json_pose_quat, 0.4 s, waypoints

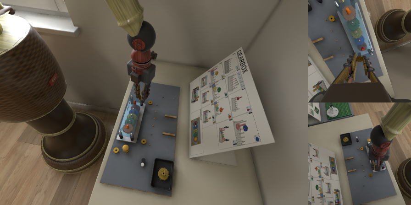R 604 -33 97, -1 0 -100, -92 40 1, 20. Base. Camera 661 -419 606, 0 57 -82, 99 8 6
{"arm": {"position": [0.604, -0.033, 0.097], "rotation": [0.005, 0.548, -0.837, -0.002], "gripper": 0.020}, "base": [0.000, 0.000, 0.000]}

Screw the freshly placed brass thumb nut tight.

{"arm": {"position": [0.605, -0.032, 0.097], "rotation": [0.002, 0.309, -0.951, -0.003], "gripper": 0.035}}
